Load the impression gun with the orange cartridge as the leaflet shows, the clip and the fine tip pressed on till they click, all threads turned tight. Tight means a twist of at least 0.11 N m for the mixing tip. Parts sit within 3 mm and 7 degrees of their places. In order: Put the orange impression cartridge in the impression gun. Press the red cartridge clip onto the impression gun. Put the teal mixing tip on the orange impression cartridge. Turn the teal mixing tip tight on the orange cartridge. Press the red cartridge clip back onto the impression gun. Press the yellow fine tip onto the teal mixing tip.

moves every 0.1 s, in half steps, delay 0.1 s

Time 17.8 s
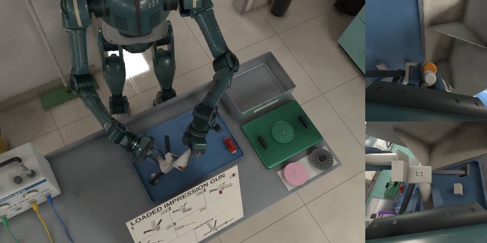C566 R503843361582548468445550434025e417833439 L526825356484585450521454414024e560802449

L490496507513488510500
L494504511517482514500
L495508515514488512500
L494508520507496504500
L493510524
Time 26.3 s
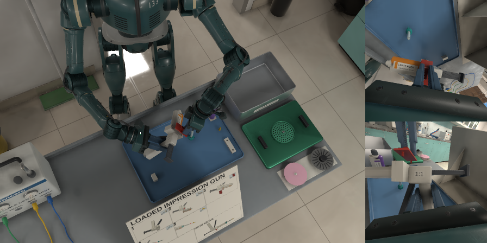C566 R505837374593532483498458409025e409835442 L523825386465592482482475405011e572804457

R500498500
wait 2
L496504501501498501500
L491508503501498504500
L487510501
L489510500
L489512500
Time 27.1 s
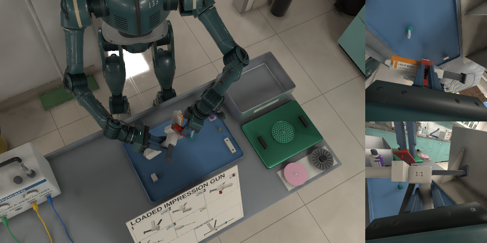C566 R505836374593532483498458409025e409835442 L521826386464592483483475405011e571805458

L489514500
L486516500
L484516498
L482518498
L482520498
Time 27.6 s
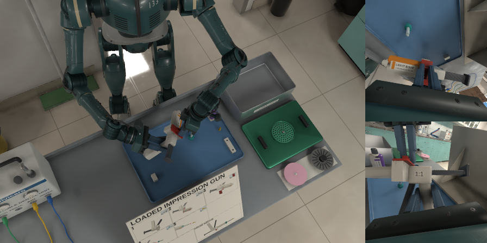C566 R504837374593533484499458409025e409835442 L518829386464592482483475405011e570806457

L480520500
L480520500
L482518501
L484514501
L494504503
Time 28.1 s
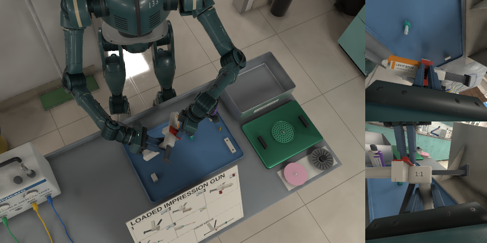C566 R503838374593534484499457409026e408835442 L517831385464591482484475405011e569807457

L506492503
L511486503
L511486503
L507490502
hold
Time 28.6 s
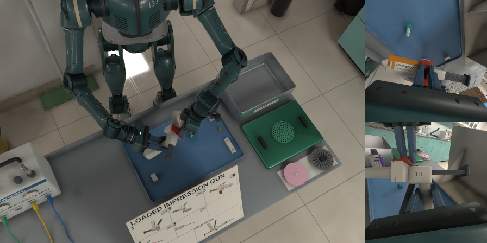C566 R505836374593532483498458409026e409835442 L519829386464592483483475405011e570806457

hold
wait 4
L501496501500500503519
hold
hold
L500500500500500500500
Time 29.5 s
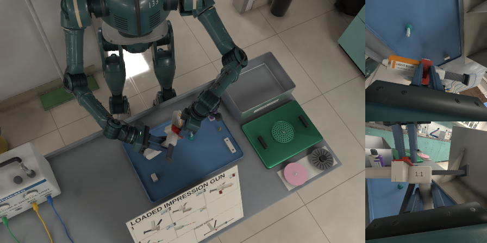C566 R505837374593532483498458409026e409835442 L519828386464592483483475405021e570806457

hold
L500500500
hold
hold
R493498501507502499500 L515486507504496496514
R482500501514504497500 L529478516509490492500
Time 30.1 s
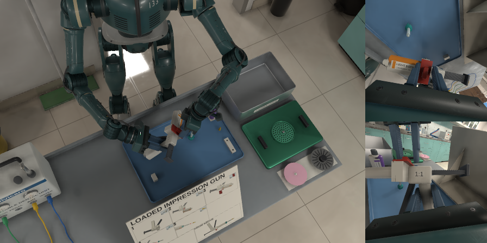C566 R505836374593532483498459409026e409835442 L520828386464592483483476404030e570806457

R463500499521506499500 L536502520514482483500
R450502501528508498500 L534542523519476476500
R446502499531508498500 L531562523519472473500
R452502499528508498500 L528566523519472473500
R460500499524508499500 L524560522517474475500
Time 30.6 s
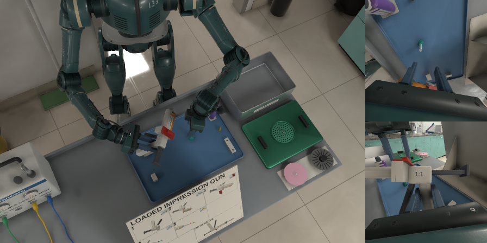C566 R494837374593534485491480402026e403835443 L529835392484598492500492400044e572804458

R469502499518506499500 L517552517512478478500e497500497
R480500500513504499500 L511536512509484483500e503490497
R492500500507502499500 L507518507504490490500e503490497
R497500500 L504508504e501494499
hold
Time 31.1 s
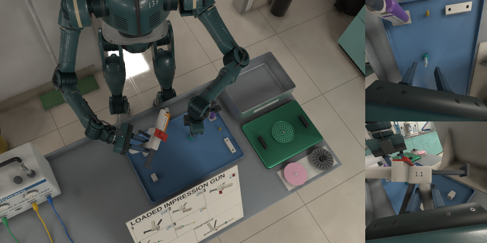C566 R488837374592536485487493401026e398835444 L532845396500600500515500401044e571804458

hold
hold
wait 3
L499532499500478500491
L497564500501454501500
R500498500 L497580500501446501500
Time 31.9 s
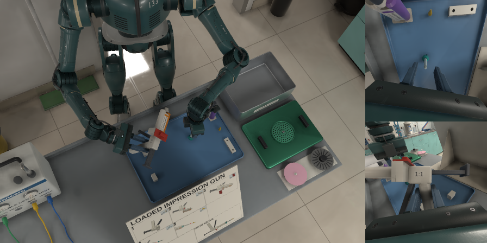C566 R488837374592536485487492401026e398835444 L532849396500600500525500403037e571805458

L497574500499448501500
L497558500499466501500
L500540500500486500500
L500522500
L500512500500500500465
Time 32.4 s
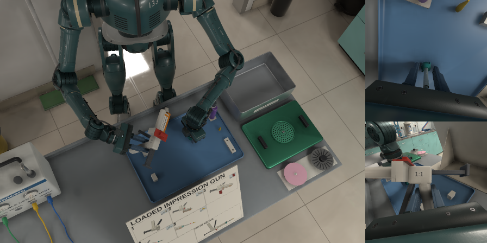C566 R488837374592536485487492401026e398835444 L532865396500600501554501416035e568814461

hold
hold
hold
hold
hold
R499498501504502499500 L500478500497494503500
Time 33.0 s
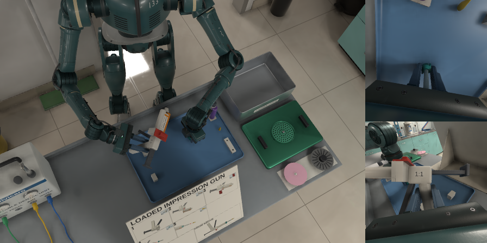C566 R488837374592536485487492401026e398835444 L532866396500600500554500416023e568814461

R499500501508502500500 L497454500493486507500
R497500503517504500500 L492434500490472513500
R494500506525506500500 L489426500488460520500
R493500507530508499500 L484422498488456525500
R491500506533510499500 L483420500488454528500
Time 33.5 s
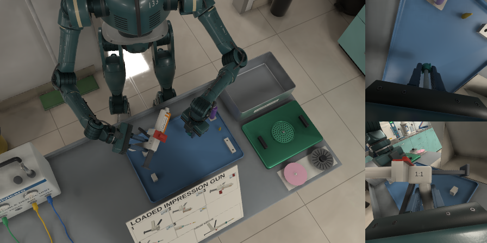C566 R487838375591539487483507402026e398834443 L530851395490599491572501431023e572813463

R490500507533510499500 L480420500491454528500
R490502507533510499500e499502501 L479420498492454530500
R491502508531510501500e501502501 L476422498494456531500
R493502507531510501500 L477422500495458532500
R493500507530510502500 L475420500497458534500e503496500
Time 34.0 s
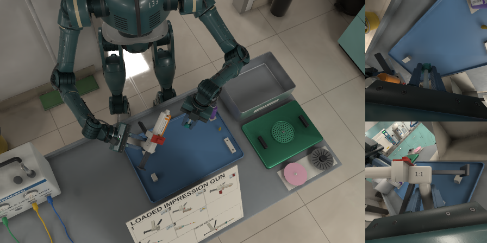C566 R485838376590542490474535410026e397834443 L524830395471592475592519466023e574813466

R493502507528510500500 L473420498498458535500
R493502507528510500500 L472420497499460537500
R496504507528510500500 L469424497502462540500
R497502506528510500500 L466428494504464538500
R499502504527510502500 L463438488505466537500
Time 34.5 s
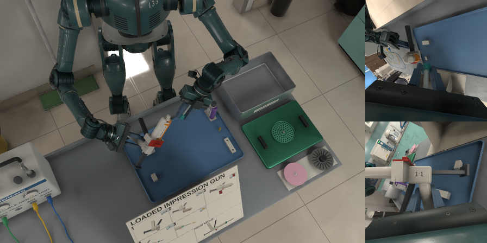C566 R483839378588546494465557425026e396834443 L517809394455580460587550500023e573812464

R497502503521508502500 L465470484504476527500
R500500503511504500500 L472502483501488516500
R501498501506502500500 L482514487498494507500
L490510493499498504500
R500498500501500499500
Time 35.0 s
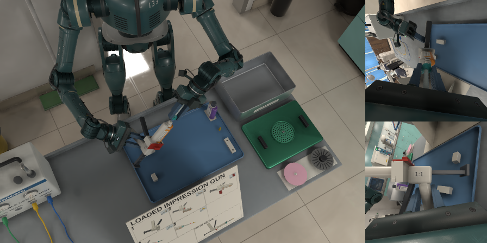C566 R483840379587549496460566436026e396833442 L510804390448572453576564514023e568815462

L499502499
hold
hold
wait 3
L499508496
L496514493503500500500
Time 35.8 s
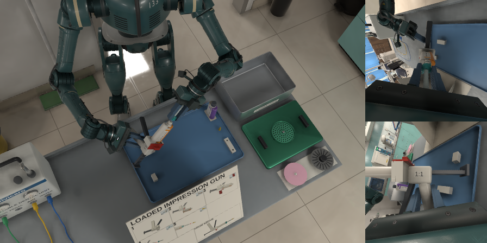C566 R483840379588548496461566436026e396833442 L509805389448571453576564514023e568815462

L494516491
L496510493500500500500
L494508494
L494506494
L496506496
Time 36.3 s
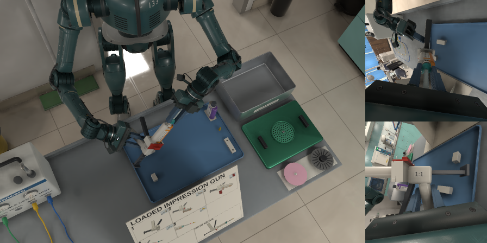C566 R483840379588548496461566436026e396833442 L508808387448572454576564514023e567816461

L496506496496506496500
L496506499478532480500
L497502500457560461500
L499502501446574452500
L499502501444576451500
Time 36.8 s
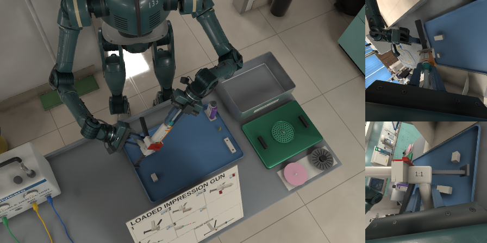C566 R483840379587549496460566436026e396833442 L507809387447572454585548478023e568815461

L499502501443576450500
L499504501443576450500
L499504501443576450500
L500504500444576451500
L500502500446576450500
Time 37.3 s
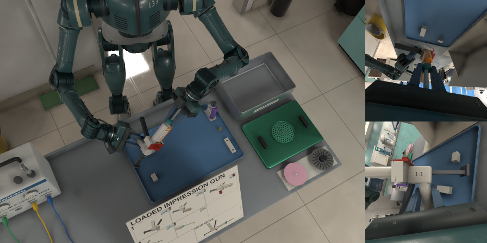C566 R483840379587549496460566436026e396833442 L507809387447571454551483416023e573811463

L500502500444576448500
L500504500443578450500
L500504500443578450500
L500504500443576450500
L500504500444576451500
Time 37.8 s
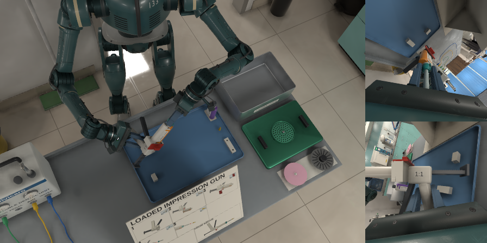C566 R483840379587549496460566436026e396833442 L507809387447572454479437425023e577806463

L500502500443576450500
L501502499444576451500
L501502499447572454500
L500502500454564458500
L499502501467544471500
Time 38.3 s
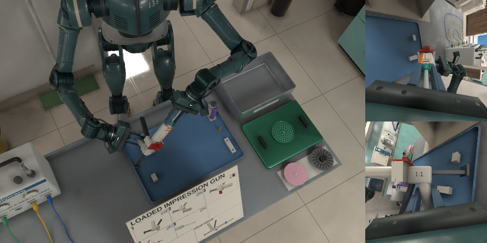C566 R483840379587549495460565436026e396833442 L507810387447572454418442503023e579803464

L500502500480526483500
R500498503501498499500 L500502500492512491500
hold
L500502500499502499500
hold
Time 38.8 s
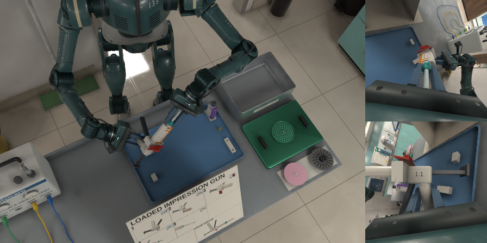C566 R483840379587548495460566436025e396833442 L507810387448572454415453524023e580802464

hold
hold
hold
L500500500500500500521
hold
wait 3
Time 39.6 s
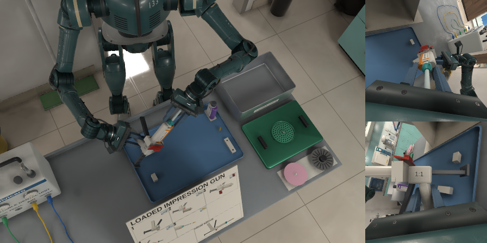C566 R483840379588548496461566436025e396833442 L507810387448572454415453524044e580802464

hold
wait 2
L521472519
L542444537
L552430545
R500498500497500500500 L546434542506498500486
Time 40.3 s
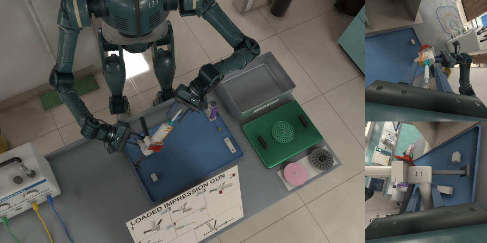C566 R483840379588548496461566436025e396833442 L512804390448572454415453524044e583799467

R500500500486498500500 L524444527524488505500
R501500501475496500500 L498458510539478509500
R500500503467494501500 L476478490546474511500
R500500506465494501500 L464496477548472509500
R501498507463496502500 L460516470548470506500
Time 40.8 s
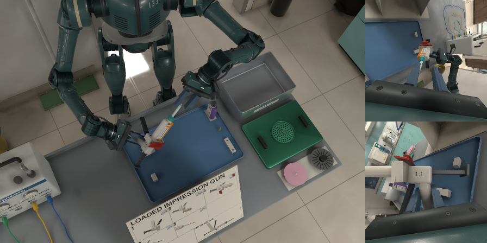C566 R483840379587548490462554425025e394834444 L515791395448578465416445500030e582790463

R501496507463496502500 L464528468548468504500
R503492506463494502500 L471538470549466502500
R501492504465494504500 L478544474547466499500
R500492506465496506500e493508515 L483550477547466497500
R500490506465496506500e493508515 L489554480545464495500
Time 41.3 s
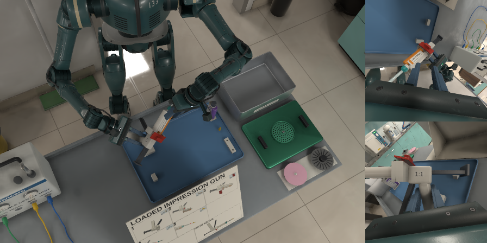C566 R483839380587545479465528411025e391836448 L507798388452586486424451457030e568787450

R501488504466496505500 L492556483544464491500
R501490504466496505500 L496556487543464489500
R501492504467496507500 L497552491540466489500
R501492504473496507500 L499546496534472489500
R500494503482498504500 L499530499523482492500
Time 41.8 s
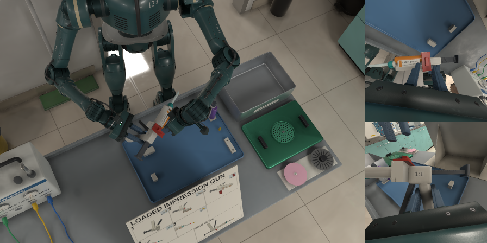C566 R484837382585542467468492406025e389838452 L505814384459590511445485418030e556786443

R500496500489500503500 L500516500511490495500
R500498500 L500506500504494496500
L500502500501498499500
hold
hold
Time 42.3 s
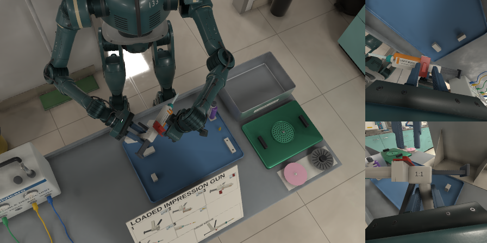C566 R484836382584541464469481407025e388838452 L505819384461590518453498412030e552786442

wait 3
L490514507499500499500
L480530514
L481534512
L487528507
L493518504
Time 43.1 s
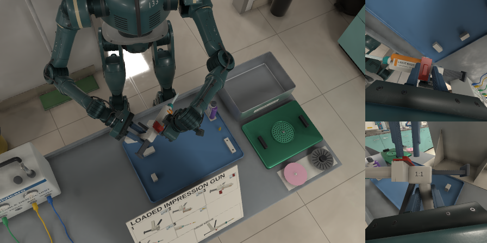C566 R484836382584541464469481407025e388838452 L502823385462591518453498412030e553790442

L494510503
hold
L499502501
L500500500500500500470
hold
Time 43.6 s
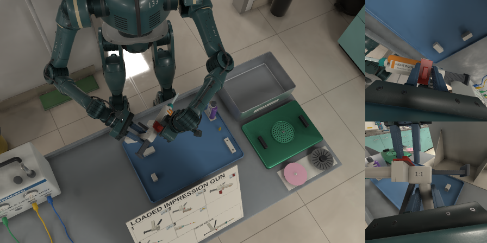C566 R484836382584541464469481407025e388838452 L500826386462591518453498412030e553792443

hold
hold
hold
hold
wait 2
L506492497
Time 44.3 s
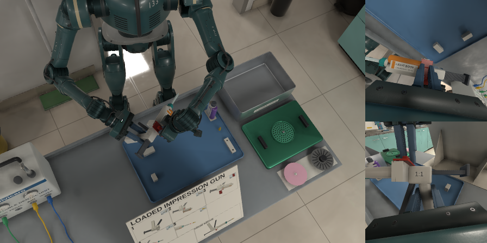C566 R484836382584541464469481407025e388838452 L500826386462591518453498412011e552792443

L513486493
L517482492
L516484493
L509490497
hold
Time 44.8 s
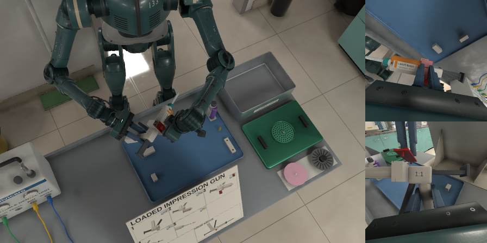C566 R484836382584541464469481407025e388838452 L504823384462591518453497412011e553789442

hold
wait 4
L497504503
L493508504
L491510506
L489510505
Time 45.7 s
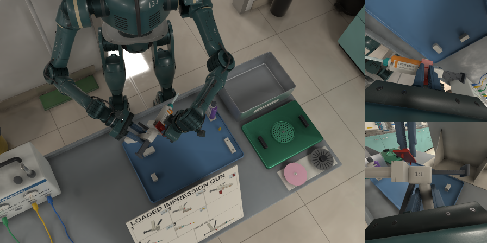C566 R484836382584541464469481407025e388838452 L503823385462591518453498412011e553790442

L489512505
L487514507
L487514507e503506503
L486514508e504502501
L484516510e501506501
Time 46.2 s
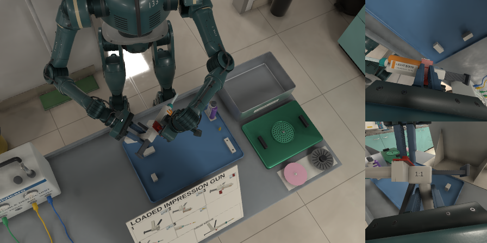C566 R483837382584541464470481407025e387838452 L500827386462591517453497412011e553792443

L481518510e497514503
L480520511
L477520511
hold
L483512508
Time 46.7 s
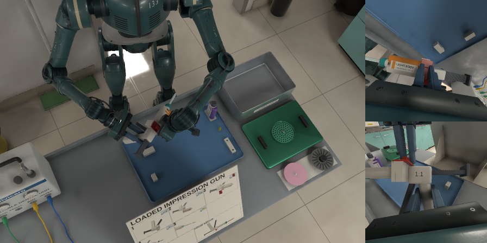C566 R482838382584542465471480406026e386837452 L499828387462591517454497411011e554793443

L493504504
L501494499
L507488496
L510486496
L507490496
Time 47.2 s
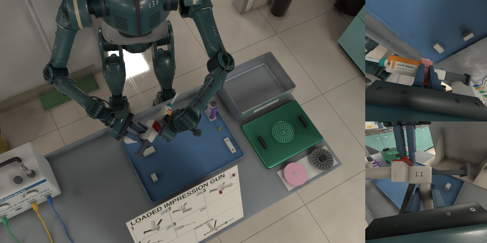C566 R483836382584541464469481407026e387838452 L500826387462591517453498412011e553792443

hold
hold
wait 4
L503496500499500501519
hold
hold
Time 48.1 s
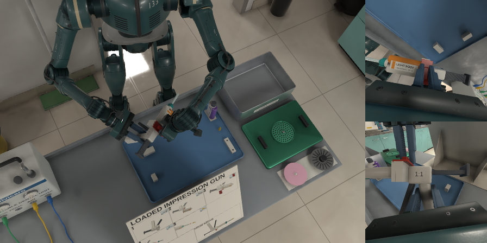C566 R484836381584541464469481407026e388838452 L501826386463591517453497412011e553791443

L500500500
hold
hold
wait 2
R500498500506500497500 L521482499499502499500
R500500500514500495500 L545472501496506496500
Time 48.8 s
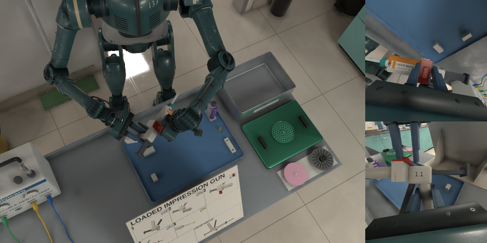C566 R484836382584541464469482407026e388838452 L501825386462591517453497412030e554791443

R500500500521502493500 L569494511489514491500
R500502497526502492500 L583530525486520488500
R499502496526502492500 L590550533487524487500
R499504496524502493500 L590552533486524486500e567516546
R499502496523504495500 L587550533486522486500
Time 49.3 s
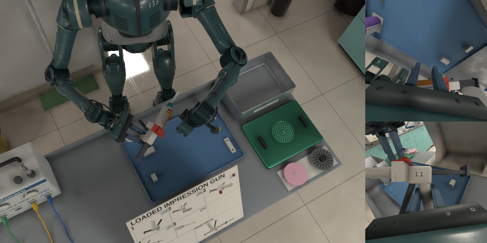C566 R484837381586542471467503406026e389837450 L521829391473595513439493421030e566793449

R499502496521502496500 L587548533487522487500
R499502496523502495500 L590550533489524486500
R499502496523502495500 L591548531490524484500
R500502497523504495500 L590548533490524484500
R499502496524504496500 L589548531490524484500
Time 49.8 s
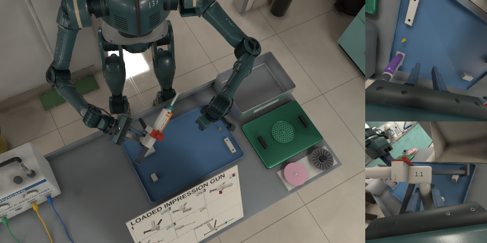C566 R483838380587544478465524409026e391836448 L545842400488599506423494437030e581796464

R499502499524502496500 L577546525492522486500
R499502499523502498500 L565542521493518487500
R499500499517502497500 L542530515494512491500
L524516507497506494500
R500498500504500499500 L510506502
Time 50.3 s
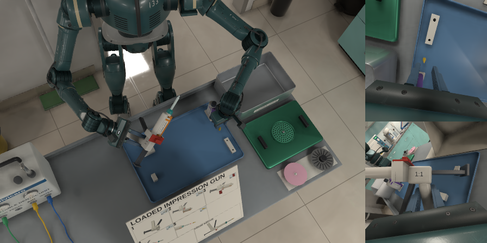C566 R483838379587546485464541416026e393835446 L562853406499600500413500451030e590798476

R500500500501500499500
L501500501500500500500
hold
hold
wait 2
L500530500
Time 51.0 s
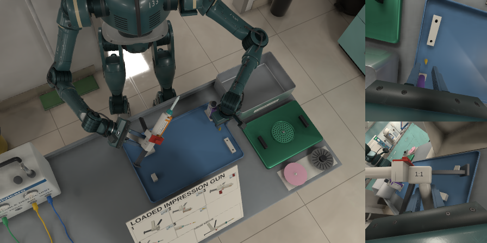C566 R483839379588546485464541416026e393835446 L563853407500600500413500451030e590798476

L500560500
L499560501
L500538500
L500522500
L500512500
